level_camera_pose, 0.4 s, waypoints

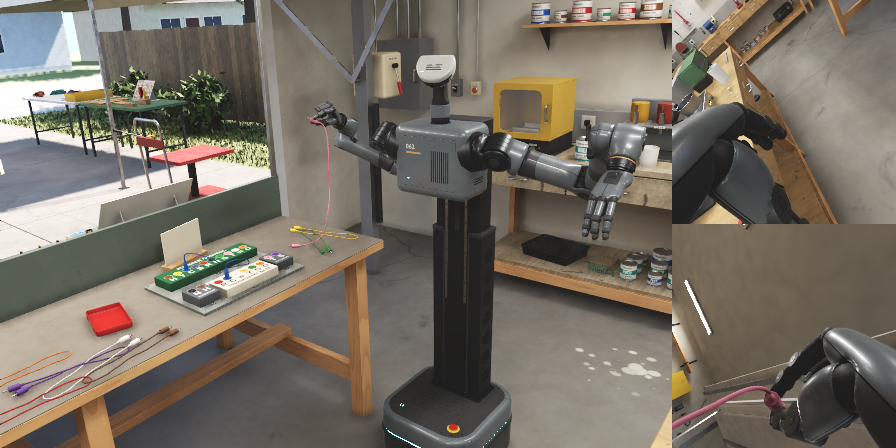R -102 366 2270, -82 11 -56, 17 -89 -42, 0, tips 14 35 123, 24 57 125, 6 45 64, -14 43 56. L 615 520 1369, 0 100 0, 67 0 74, 96, tips 17 13 122, 29 -106 123, 6 -107 125, -18 -107 121. Base. Camera 879, -2 33 94, 100 6 0
R475591818418511444517411458000t500500500i500500500m500500500r500500500 L654630592500600500567500574096t500500500i500500500m500500500r500500500 B500500500

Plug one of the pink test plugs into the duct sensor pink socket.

R487567813435487425547416474000t505517494i499483493r500499501
